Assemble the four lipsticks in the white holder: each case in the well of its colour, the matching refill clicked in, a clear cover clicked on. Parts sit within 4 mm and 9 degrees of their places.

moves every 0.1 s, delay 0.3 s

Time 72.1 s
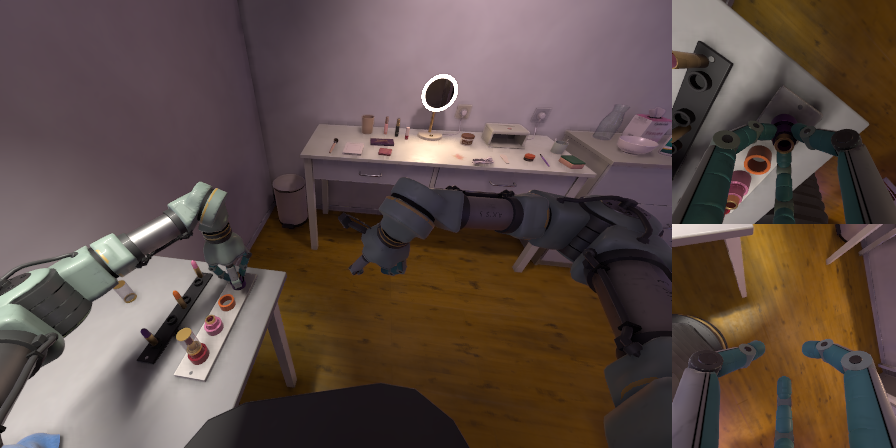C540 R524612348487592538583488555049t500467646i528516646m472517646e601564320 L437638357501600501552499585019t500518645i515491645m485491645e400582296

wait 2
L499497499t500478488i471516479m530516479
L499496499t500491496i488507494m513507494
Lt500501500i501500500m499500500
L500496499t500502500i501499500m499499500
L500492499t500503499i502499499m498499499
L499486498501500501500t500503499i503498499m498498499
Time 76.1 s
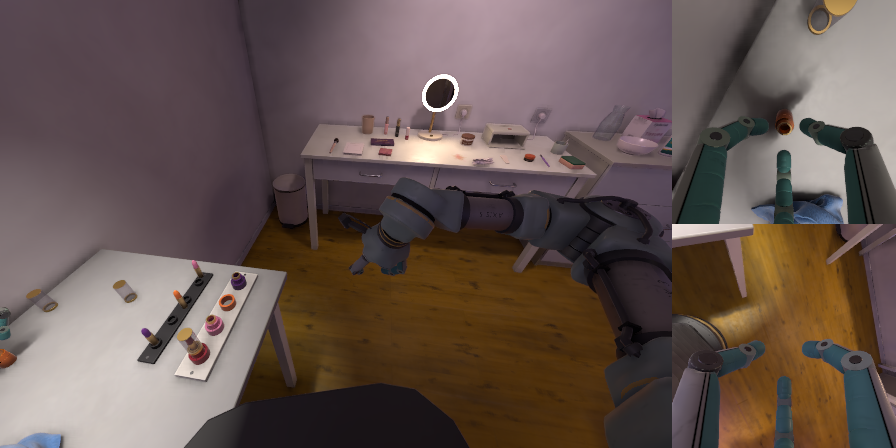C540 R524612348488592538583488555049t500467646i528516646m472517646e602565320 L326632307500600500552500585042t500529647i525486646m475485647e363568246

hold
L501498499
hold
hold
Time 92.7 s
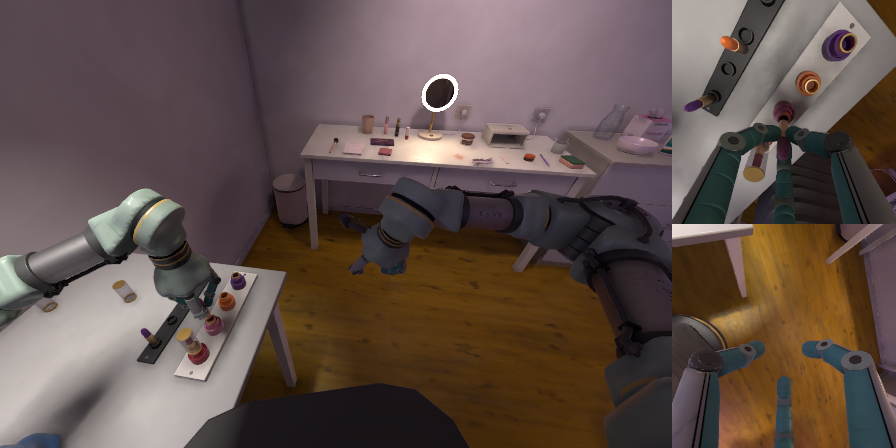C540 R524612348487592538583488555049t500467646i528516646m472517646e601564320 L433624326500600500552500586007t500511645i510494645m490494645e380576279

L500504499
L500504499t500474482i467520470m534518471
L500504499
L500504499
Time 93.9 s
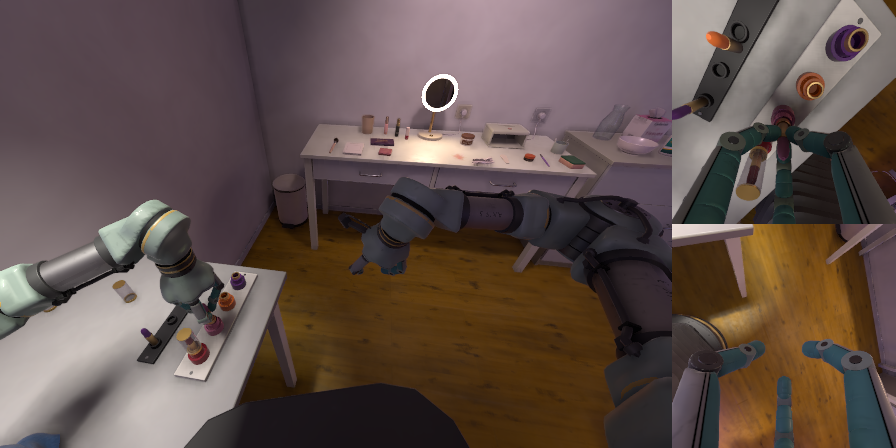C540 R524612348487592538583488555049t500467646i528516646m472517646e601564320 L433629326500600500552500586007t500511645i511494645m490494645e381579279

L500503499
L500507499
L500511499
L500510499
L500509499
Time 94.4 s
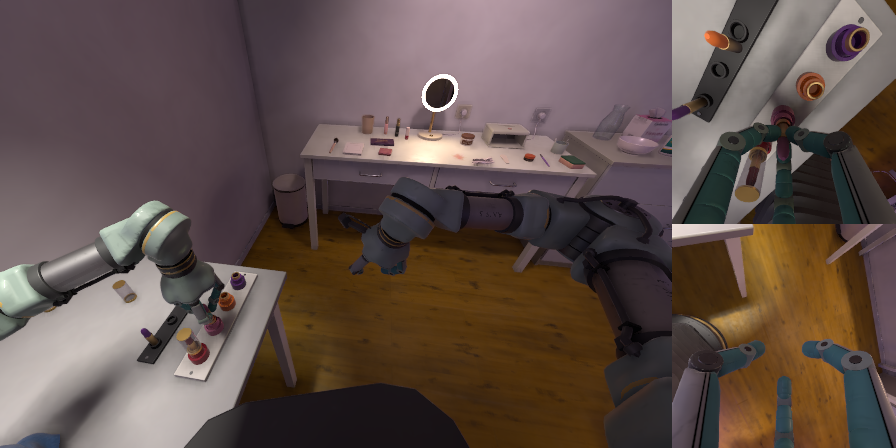C540 R524612348487592538583488555049t500467646i528516646m472517646e601564320 L433630326500600500552499586007t500511645i511494645m490494645e381579279

hold
Lt500474482i466520470m533520470
hold
hold
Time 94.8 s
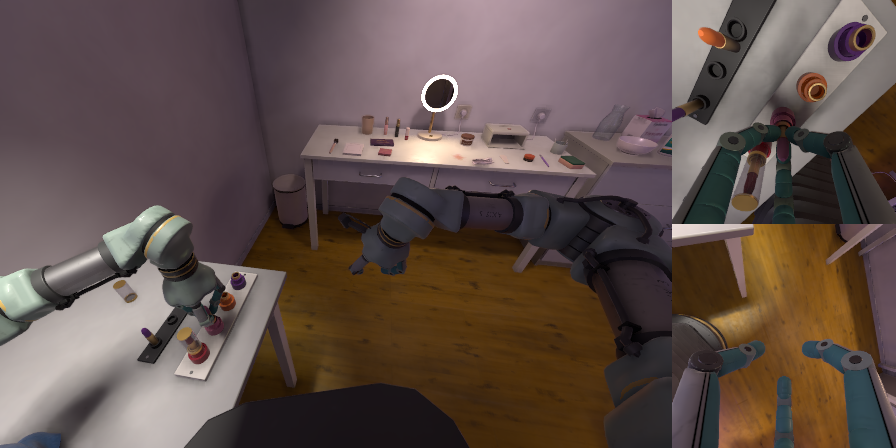C540 R524612348487591538583488555049t500467646i528516646m472517646e601565320 L433631327500600501552499586007t500510644i510494645m490494645e381580279

L500503499t500480487i473516479m527516479
L500500499t500493496i490506494m510506494
L500499499t500501500i501500500m500499500
L500498499t500502500i501499500m499499500
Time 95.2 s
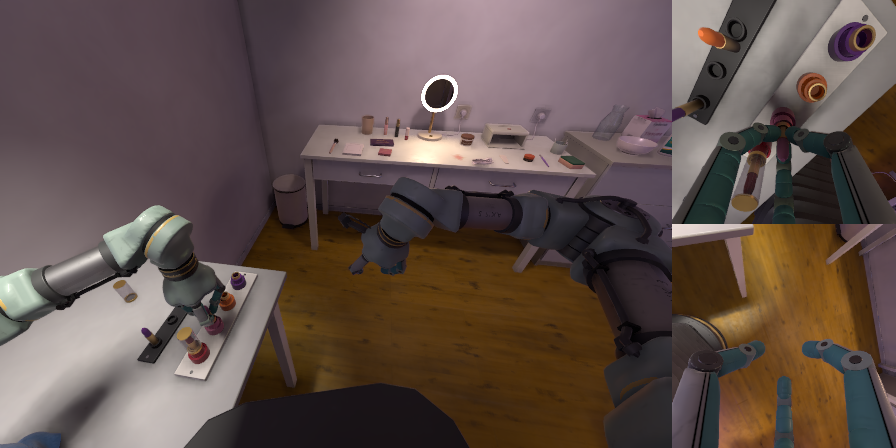C540 R524612348487592538583488555049t500467646i528516646m472517646e601565320 L433631327500600501552499586007t500510644i510494645m490494645e381580279

L500493499t500503500i502499500m498499500
L500486499t500503500i503499500m497499500
L500473499t500507501i506497501m493496501
L497464501t500507501i506497501e500483505
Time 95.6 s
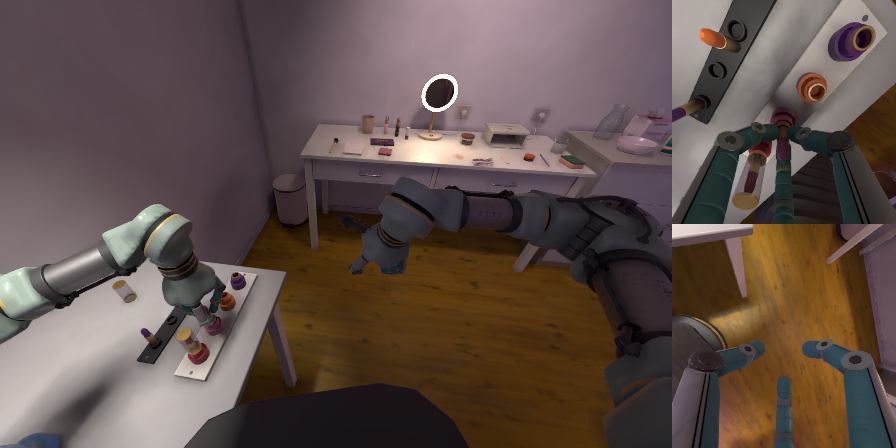C540 R524612348487592538583488555049t500467646i528516646m472517646e601565320 L433631326500600500552500586012t500513645i512492645m488493645e381580279

L484466508t500506501
L470476517t500503501
L456491524
L451502527500499500500
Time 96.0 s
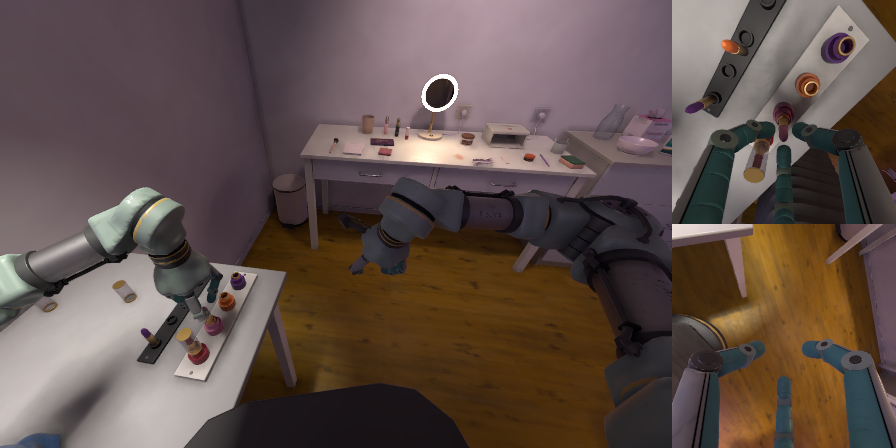C540 R524612348487592538583488555049t500467646i528516646m472517646e601565320 L432622327500600501552499586026t500520646i518490646m482489646e380575280

L454511524
L462514520
L475514513
L487511507t500501500
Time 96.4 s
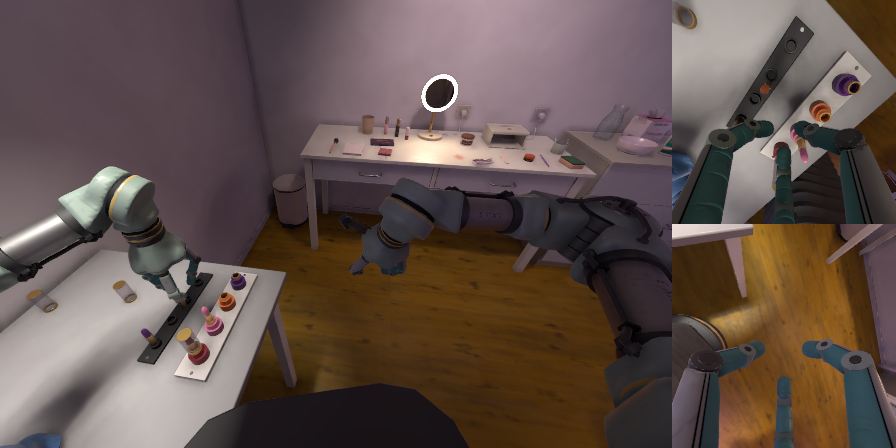C540 R524612348487592538583488555049t500467646i528516646m472517646e601565320 L416619335501600500551500586029t500522646i519489646m481489646e378570277

L496506502500501501500
hold
hold
hold
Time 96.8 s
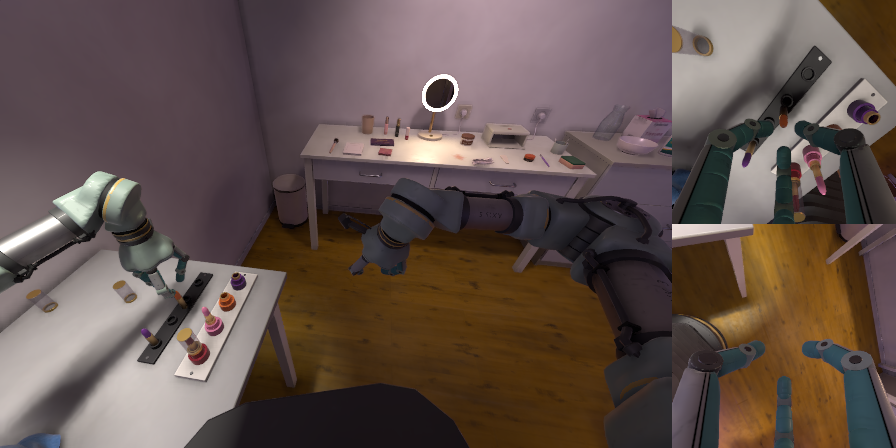C540 R524612348488592538583488555049t500467646i528516646m472517646e601565320 L407624340501600500551500586029t500523646i519489646m481489646e377571276

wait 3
L500502499
L500507499
L500514499
L501518499
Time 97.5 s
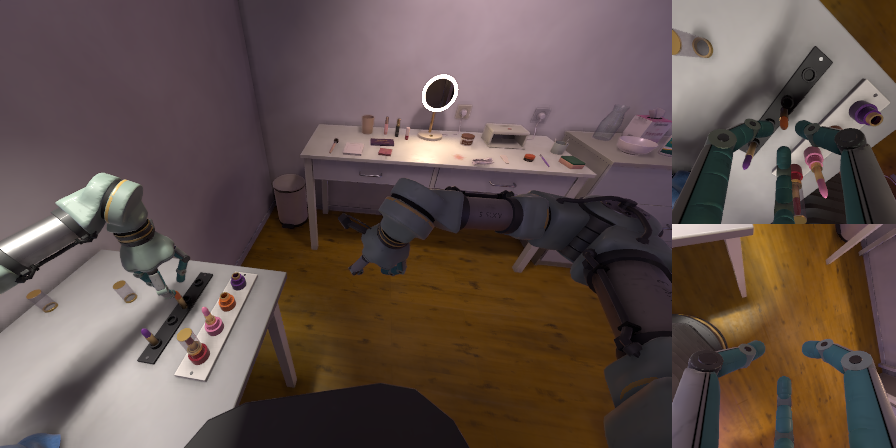C540 R524612348488592538583488555049t500467646i528516646m472517646e601565320 L407625340500600500552500586029t500523646i519489646m481489646e377572276

L501521499
L501521499
L500517499501499500500
L500512499
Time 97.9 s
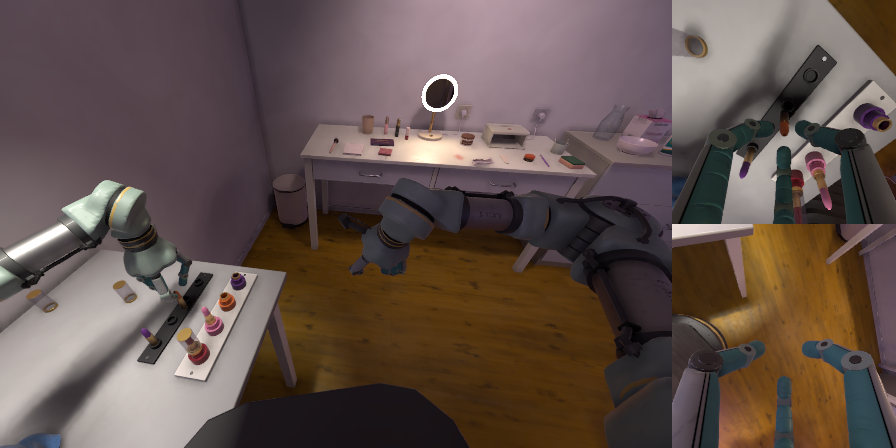C540 R524612348488592538583488555049t500467646i528516646m472517646e601565320 L407629340500600500552500586029t500523646i519489646m481489646e378574276

hold
L501501499
hold
hold
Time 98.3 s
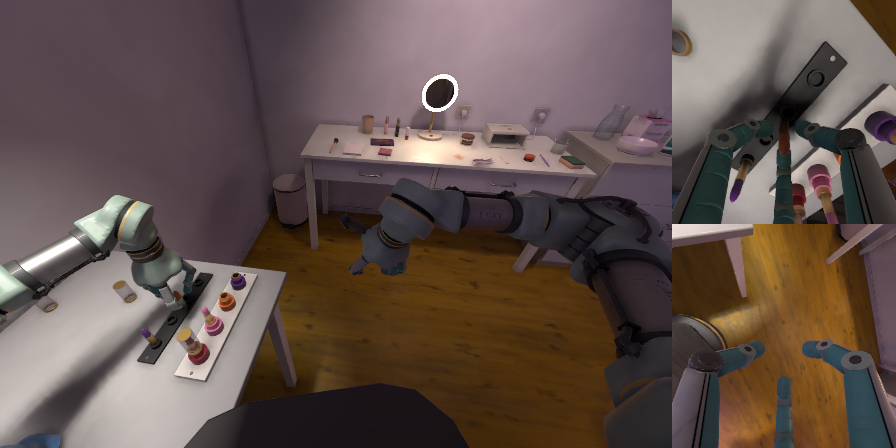C540 R524612348488592538583488555049t500467646i528516646m472517646e601565320 L407637340500600500551500586029t500523646i519489646m481489646e378578275

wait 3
Lt500492500i493504500m507504500
Lt500488500i490506500m510506500
L501498499500500501500t500493500i495503500m505503500
Lt500492496i489506494m511507494
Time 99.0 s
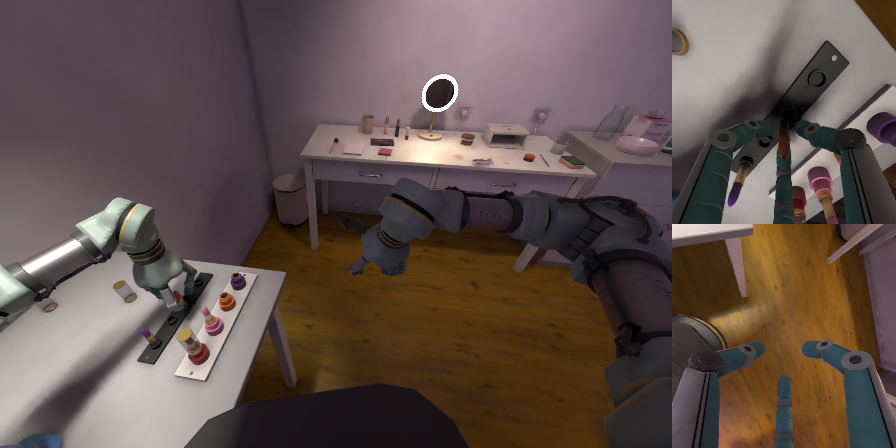C540 R524612348488592538583488555049t500467646i528516646m472517646e601565320 L407637340500600500551500586029t500523646i519489646m481489646e378579275

L501494499t500483490i478513485m523513485
L501488499t500476485i470517476m530517476
L505477499t500473482i467519472m533519471
L512469499t500472481i467519471m534519470
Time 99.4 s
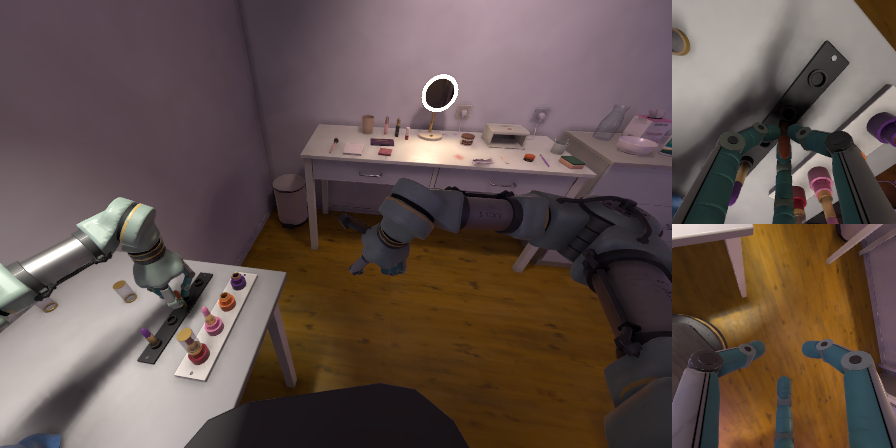C540 R524612348488592538583488555049t500467646i528516646m472517646e601565320 L407637340499600500551500586009t500513645i511494645m489494646e378578276

L526466500t500473481i467518471
L540469500t500473482i468518472m533519471e515492521
L549477501t500474482
L550485501
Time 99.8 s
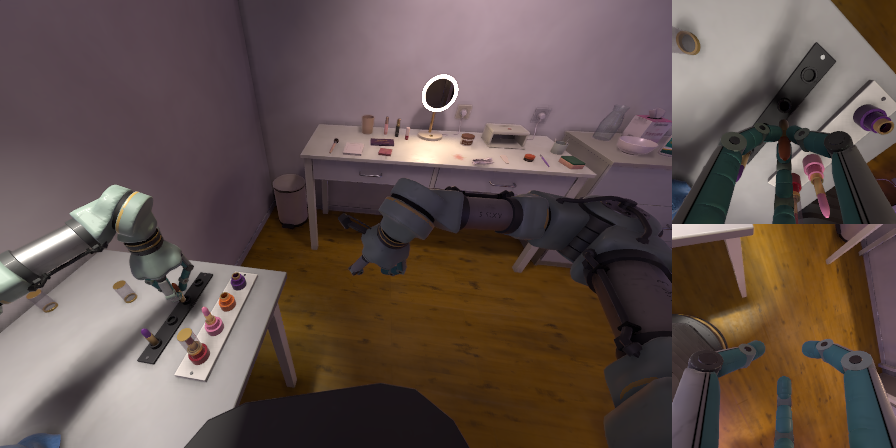C540 R524612348488592538583488555049t500467646i528516646m472517646e601565320 L410629340499600500551500586007t500511645i510495645m490494645e378575277

L544494500
L536501500
L524505499
L513506499
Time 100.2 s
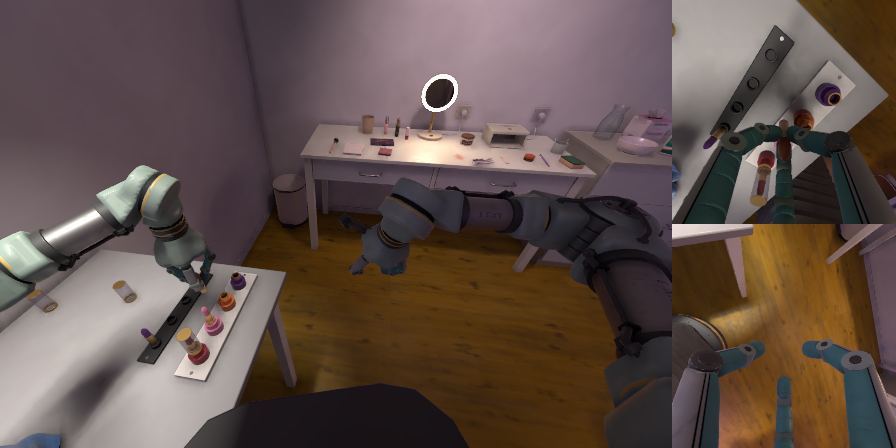C540 R524612348488592538583488555049t500467646i528516646m472517646e601565320 L426621341499600500551500586007t500511645i510495645m490494645e384572284

L505504499500500499500
hold
hold
hold
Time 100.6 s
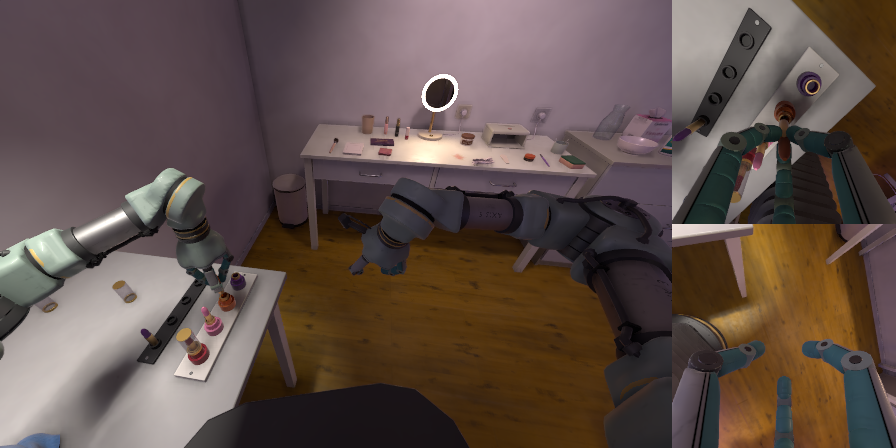C540 R524612348487592538583488555049t500467646i528516646m472517646e601565320 L435623341499600500551500586007t500511645i510495645m490494645e389574289

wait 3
L500500499
L499501499500500499500
L499502499
L500503499501500499500
L501503499
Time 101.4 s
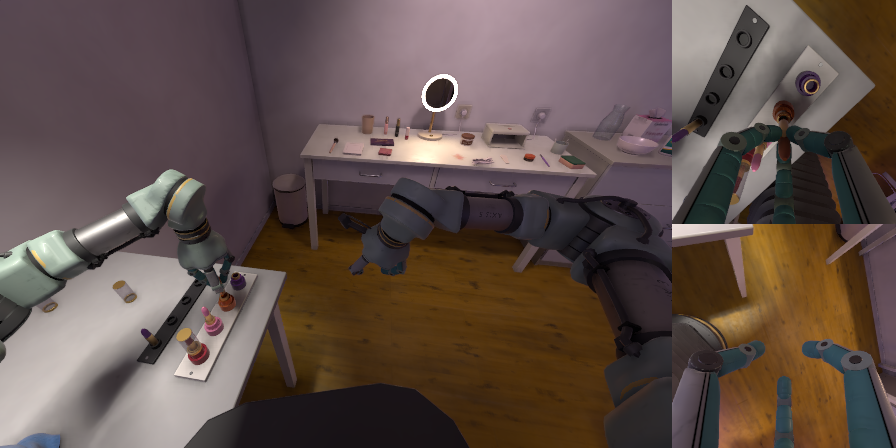C540 R524612348487592538583488555049t500467646i528516646m472517646e601565320 L435624341500600500551500586007t500511645i510495645m490494645e389574289

L501504499
L500504499
L500504499
L500504499
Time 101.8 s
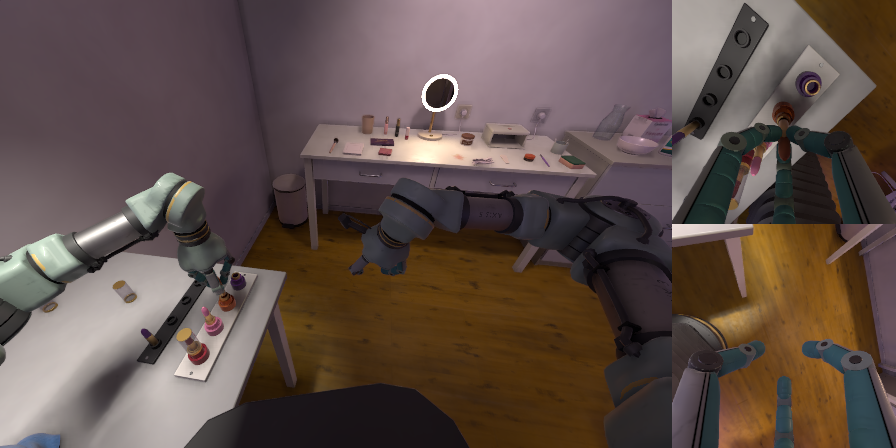C540 R524612348487592538583488555049t500467646i528516646m472517646e601565320 L435625341501600501551499586007t500511645i510495645m490494645e388576288

L500504499
L500504498
L500504499
L500503499
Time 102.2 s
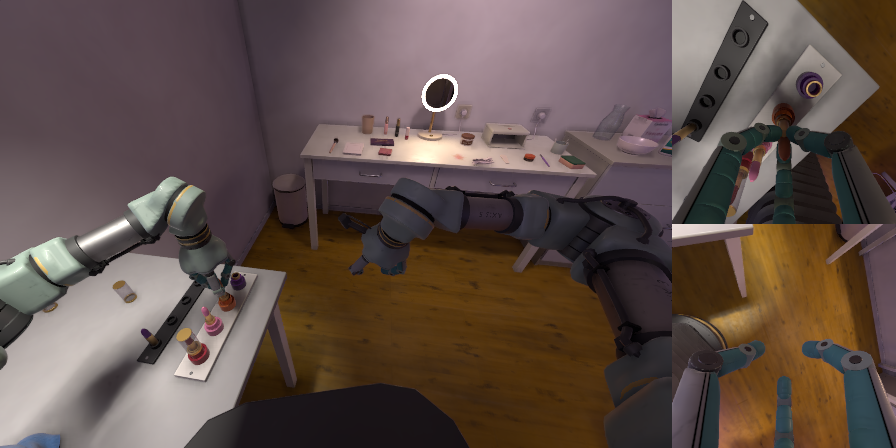C540 R524612348487592538583488555049t500467646i528516646m472517646e601565320 L435627341501600501551499586007t500511645i510495645m490494645e388577288

Li468517473
hold
hold
L501503498
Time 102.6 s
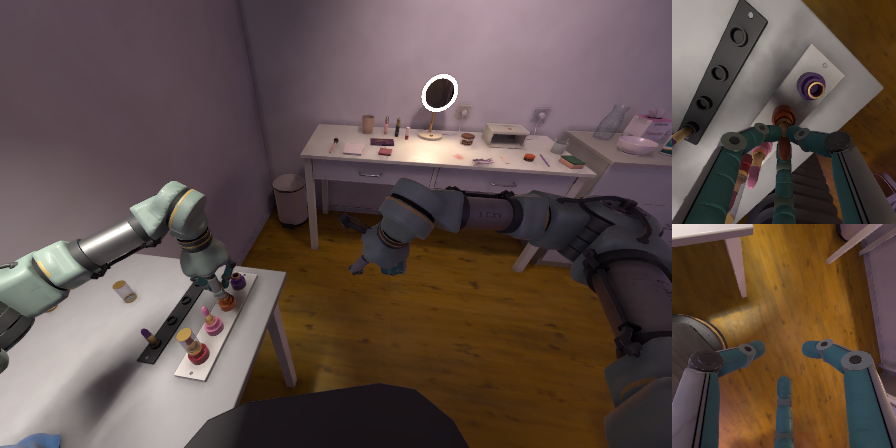C540 R524612348487592538583488555049t500467646i528516646m472517646e601565320 L435629341501600501551499586007t500511645i510495645m490494645e388578288

L501508498
L501511499
L500510499
L500509499
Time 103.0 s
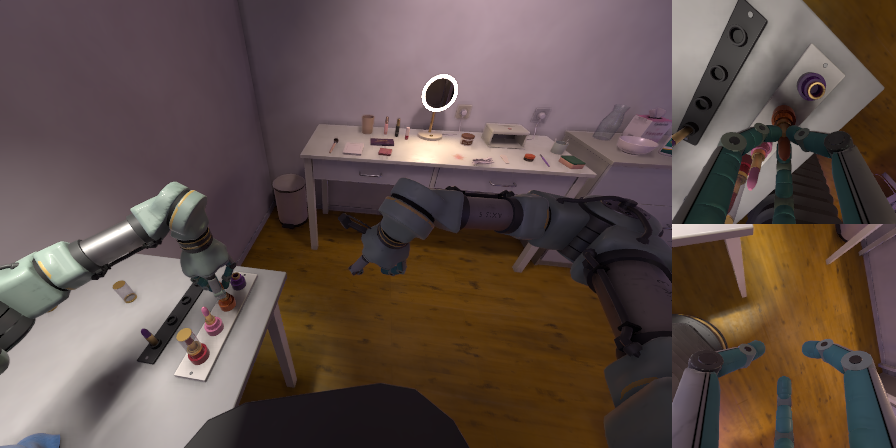C540 R524612348487592538583488555049t500467646i528516646m472517646e601565320 L435630341501600501551499586007t500511645i510494645m490494645e388578288

Li468518472m533520470
Lt500474482i467519470m534520470
hold
hold
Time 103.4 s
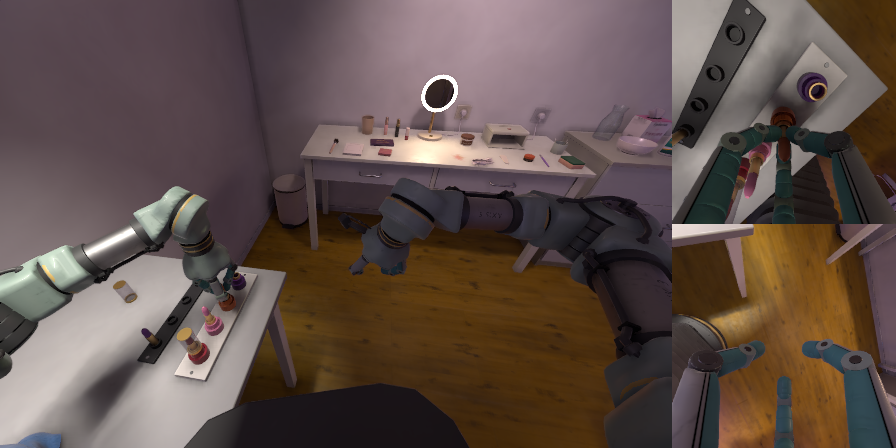C540 R524612348487591538583488555049t500467646i528516646m472517646e601565320 L435632342501600502551498586007t500511644i510494645m490494645e388580288

L500504498t500479487i473515479m527516479
L500500498t500493496i490506494m510506494
L500499498t500501500i501500500m499500500
L500498498t500502500i501499500m499499500
L500493498t500503500i502499500m498499500
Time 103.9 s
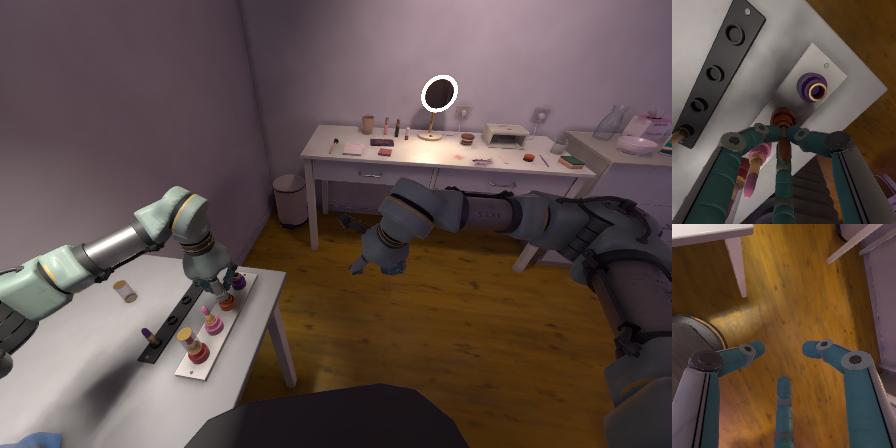C540 R524612348487592538583488555049t500467646i528516646m472517646e601565320 L435632342501600501551498586007t500511644i510494645m490494645e388580288

L500486498t500503500i503498500m497498500
L499473498t500507501i507496501m493496501
L496464496
L485463488t500505501
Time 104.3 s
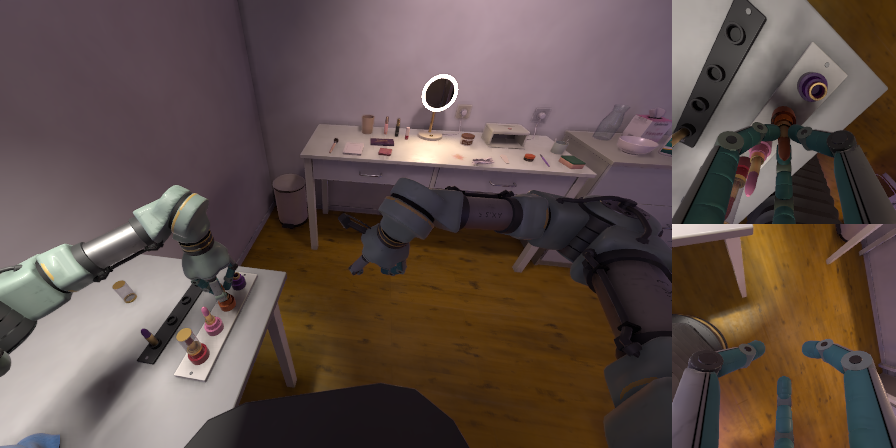C540 R524612348487592538583488555049t500467646i528516646m472517646e601565320 L435631341501600501551499586013t500514645i512493645m487493645e389579287

L472472478e478486480
L459485469499500501500i501499500e470493468
L452496463t500501500
L450504461
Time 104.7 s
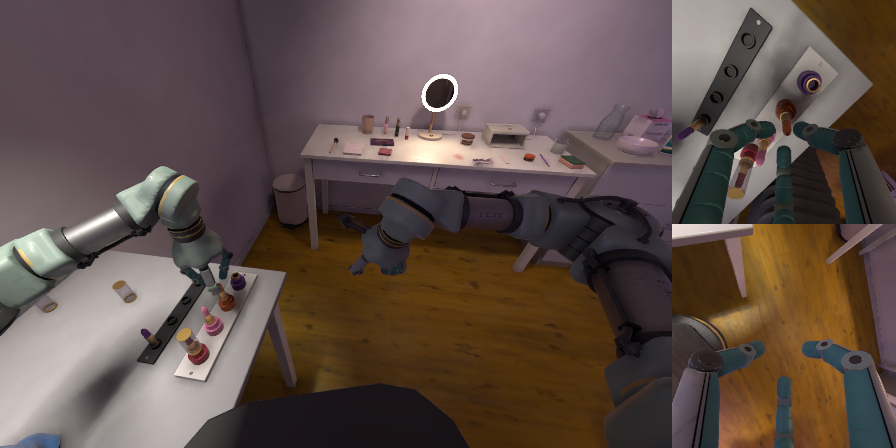C540 R524612348487592538583488555049t500467646i528516646m472517646e601565319 L433620340501600501551499586027t500521646i518490646m481489646e386572287

L452509463
L458513468
L467515474
L478513482500500501500
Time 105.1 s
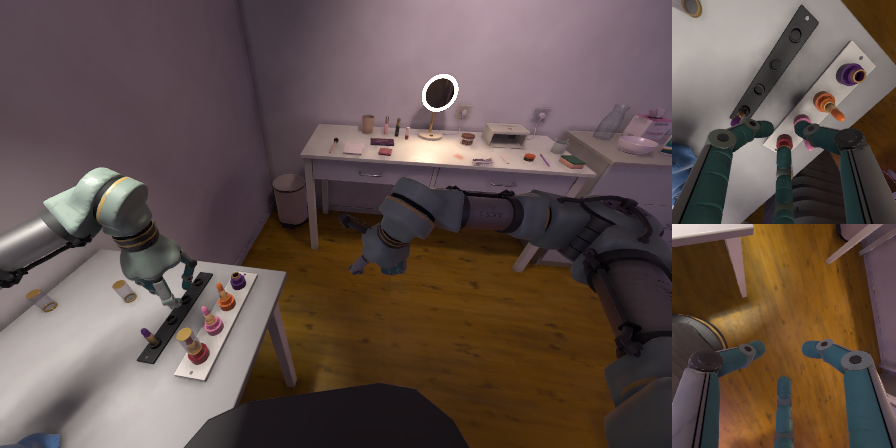C540 R524612348487592538583488555049t500467646i528516646m472517646e601564320 L417617327500600500551500586029t500523646i519489646m480489647e374570272

L488511490
L496506495
hold
hold
